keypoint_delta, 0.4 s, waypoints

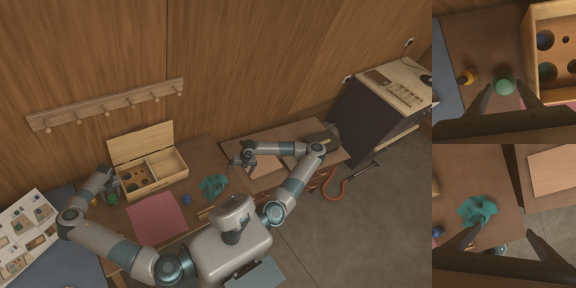R 341 1377 899, 0 100 0, 100 0 8, 128. L -387 1477 739, 0 100 0, 85 0 52, 70. Base. Camera 1537, 11 77 62, 99 -14 0

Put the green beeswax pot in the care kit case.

R500500500 L500500500475500484525500514 B500500500
